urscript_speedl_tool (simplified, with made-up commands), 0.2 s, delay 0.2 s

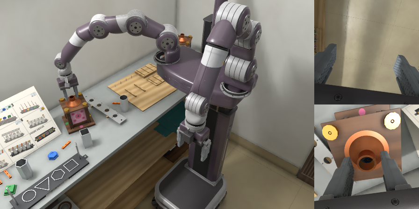R -473 915 1147, 0 100 0, -87 0 -49, 45. L 122 776 652, 0 100 0, 75 0 -66, 94. Base. Camera 1108, -1 65 76, 100 1 0

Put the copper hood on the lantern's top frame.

right: speedl(in_tool([0.067, -0.027, -0.157, 0.00, 0.00, 0.00]), a=5)
right: rq_move(132)
left: speedl(in_tool([0.000, 0.000, 0.000, 0.00, 0.00, 0.00]), a=5)
left: rq_move(0)
set_base([0.000, 0.000, 0.00])
